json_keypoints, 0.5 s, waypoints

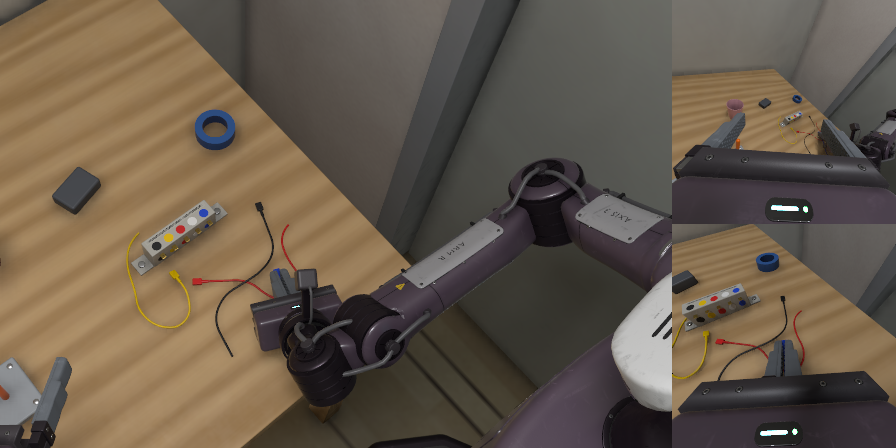R 467 37 824, 75 -30 -60, -37 -93 0, 3. L 466 384 1090, 67 -65 -37, -61 -76 23, 110. Camera 144 334 1919, 28 -34 -90, -61 -78 10
{"right": {"points": [377.3, 72.8, 895.7, 471.0, 48.0, 824.2, 462.7, 26.8, 824.2]}, "left": {"points": [386.5, 462.3, 1133.7, 426.9, 335.2, 1104.8, 506.1, 433.8, 1074.5]}}

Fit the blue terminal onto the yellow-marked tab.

{"right": {"points": [389.6, 82.7, 923.7, 486.6, 68.4, 853.8, 481.6, 49.0, 853.8]}, "left": {"points": [386.4, 462.2, 1133.6, 426.9, 335.1, 1104.7, 506.1, 433.7, 1074.5]}}
